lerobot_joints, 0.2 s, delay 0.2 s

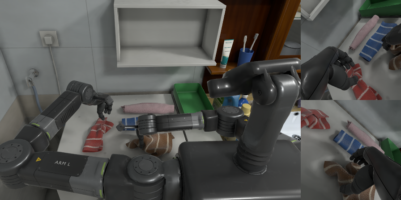R joints 79 -18 -93 74 35 -88 92, 442 226 45, 8 1 -100, 100 4 8, 75, tips 15 2 124, 21 91 125, 4 92 125, -13 92 121, -28 94 107. L joints 86 82 -78 107 90 -55 2, 472 380 162, 7 -3 -100, -92 39 -8, 26, tips 15 -26 124, 21 -67 126, 4 -68 125, -12 -68 122, -28 -70 109. Torso joints 292. Base. Camera -301 249 786, 81 -7 -58, -6 -100 3
{"right_j1.pos": 78.7, "right_j2.pos": -18.5, "right_j3.pos": -93.0, "right_j4.pos": 73.8, "right_j5.pos": 35.5, "right_j6.pos": -88.4, "right_j7.pos": 92.2, "right_grip.pos": 78, "right_thumb_x.pos": 15.0, "right_thumb_y.pos": 1.5, "right_thumb_z.pos": 124.4, "right_index_x.pos": 20.8, "right_index_y.pos": 91.5, "right_index_z.pos": 125.1, "right_middle_x.pos": 3.8, "right_middle_y.pos": 91.9, "right_middle_z.pos": 125.2, "right_ring_x.pos": -12.7, "right_ring_y.pos": 91.9, "right_ring_z.pos": 121.4, "right_little_x.pos": -27.7, "right_little_y.pos": 94.2, "right_little_z.pos": 107.4, "left_j1.pos": 86.2, "left_j2.pos": 82.1, "left_j3.pos": -78.0, "left_j4.pos": 106.7, "left_j5.pos": 89.8, "left_j6.pos": -54.7, "left_j7.pos": 1.8, "left_grip.pos": 28, "left_thumb_x.pos": 15.1, "left_thumb_y.pos": -26.1, "left_thumb_z.pos": 124.0, "left_index_x.pos": 21.0, "left_index_y.pos": -67.3, "left_index_z.pos": 125.5, "left_middle_x.pos": 3.8, "left_middle_y.pos": -67.7, "left_middle_z.pos": 125.4, "left_ring_x.pos": -12.2, "left_ring_y.pos": -67.7, "left_ring_z.pos": 121.6, "left_little_x.pos": -27.6, "left_little_y.pos": -69.6, "left_little_z.pos": 109.4, "t1.pos": 292.2, "forward.pos": 0.0, "left.pos": 0.0, "turn_left.pos": 0.0}

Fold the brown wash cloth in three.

{"right_j1.pos": 79.8, "right_j2.pos": -17.8, "right_j3.pos": -91.7, "right_j4.pos": 75.4, "right_j5.pos": 36.2, "right_j6.pos": -89.9, "right_j7.pos": 91.7, "right_grip.pos": 79, "right_thumb_x.pos": 14.5, "right_thumb_y.pos": 0.8, "right_thumb_z.pos": 124.2, "right_index_x.pos": 20.7, "right_index_y.pos": 91.6, "right_index_z.pos": 125.0, "right_middle_x.pos": 3.6, "right_middle_y.pos": 92.1, "right_middle_z.pos": 125.2, "right_ring_x.pos": -12.9, "right_ring_y.pos": 92.1, "right_ring_z.pos": 121.2, "right_little_x.pos": -27.6, "right_little_y.pos": 94.2, "right_little_z.pos": 107.5, "left_j1.pos": 86.2, "left_j2.pos": 82.1, "left_j3.pos": -77.9, "left_j4.pos": 106.7, "left_j5.pos": 89.8, "left_j6.pos": -54.7, "left_j7.pos": 1.8, "left_grip.pos": 28, "left_thumb_x.pos": 15.1, "left_thumb_y.pos": -25.2, "left_thumb_z.pos": 124.2, "left_index_x.pos": 21.1, "left_index_y.pos": -67.9, "left_index_z.pos": 125.5, "left_middle_x.pos": 3.8, "left_middle_y.pos": -68.5, "left_middle_z.pos": 125.4, "left_ring_x.pos": -12.2, "left_ring_y.pos": -67.9, "left_ring_z.pos": 121.7, "left_little_x.pos": -27.3, "left_little_y.pos": -69.3, "left_little_z.pos": 109.2, "t1.pos": 292.2, "forward.pos": 0.1, "left.pos": -0.1, "turn_left.pos": 0.0}
